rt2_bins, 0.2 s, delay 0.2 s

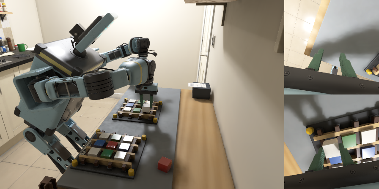R 510 -50 944, 0 0 -100, -100 -1 0, 38. L 407 342 993, 0 0 -100, 22 -98 0, 43. Base. Camera 691 -970 1406, -20 90 -39, 98 22 0

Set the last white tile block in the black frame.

0 128 128 126 128 128 128 255 128 128 128 128 128 128 156 128 128 128
